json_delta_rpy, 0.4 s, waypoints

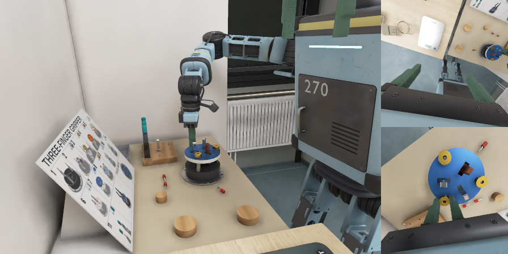R 420 -262 118, 0 0 -100, 37 93 0, 24. L 336 183 481, 0 0 -100, 0 -100 0, 110. Base. Camera 663 553 473, -26 -91 -33, -96 29 -4

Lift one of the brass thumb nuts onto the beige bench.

{"right": {"position": {"x": -0.1, "y": -0.2, "z": -0.7}, "rotation": {"roll": -0.1, "pitch": -0.4, "yaw": 53.1}, "grip": 0.16}, "left": {"position": {"x": -0.4, "y": 0.5, "z": 0.3}, "rotation": {"roll": 0.0, "pitch": -0.2, "yaw": 0.0}}, "base": {"forward": 0.4, "left": -0.5, "turn_left": 0.0}}
